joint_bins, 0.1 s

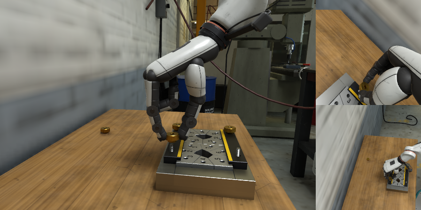R joints -14 -4 124 -4 25 -9, 570 151 94, 3 1 -100, 97 25 3, 9, tips 23 44 177, 25 84 179, 9 64 89, -14 61 79, -31 59 72. Torso joints 455. Base. Camera 520 618 243, 16 -97 -20, -99 -16 1

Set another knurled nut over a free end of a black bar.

128 129 128 128 127 128 0 128 128 128 128 128 128 128 128 128 128 128 128 128 128 128 128 128 128 128
